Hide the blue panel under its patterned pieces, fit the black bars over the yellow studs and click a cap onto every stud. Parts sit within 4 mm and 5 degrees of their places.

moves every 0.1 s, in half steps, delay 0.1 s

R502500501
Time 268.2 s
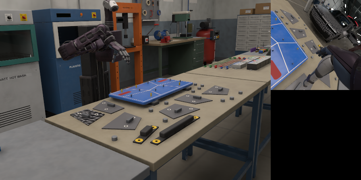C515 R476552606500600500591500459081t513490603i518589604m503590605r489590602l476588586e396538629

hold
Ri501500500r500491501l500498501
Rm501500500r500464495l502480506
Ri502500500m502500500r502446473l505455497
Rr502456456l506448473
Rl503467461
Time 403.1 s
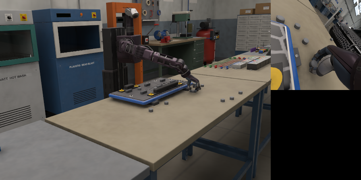C515 R590612656500600500600500499019t512523604i520554605m505554605r492534555l482533549e508549678

R499470502i499496499r500500498l500500498
R496446505
R494428508
R483420515e470448487
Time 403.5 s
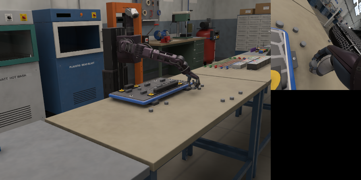C515 R590604656500600500600500499018t513523605i520554605m505553605r492534552l482533547e506546678

R473426522e458446485
R464444530e451454485
R455462538
R443482547
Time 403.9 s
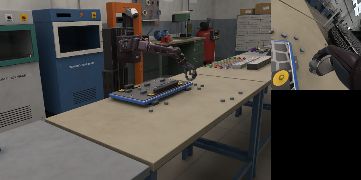C515 R583590662500600500600500499018t513523605i520554605m505553605r492534552l482533547e496534674

R434498555
R437508552
R452512542
R473510525
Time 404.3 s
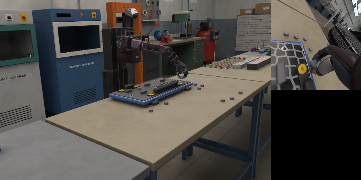C515 R572591670500600500600500499018t513523605i520554605m505553605r492534552l482533547e485532672

hold
hold
hold
hold
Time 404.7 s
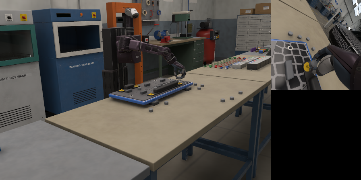C515 R570592672500600500600500499018t513523605i520554605m505553605r492534552l482533547e482533671

R500510503e504496501
R502520501
R500526500
R499526502
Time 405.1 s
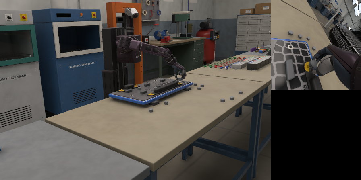C515 R570595672500600500600500499018t513523605i520554605m505553605r492534552l482533547e483533671

R499524502
R500520503
R500512503
hold
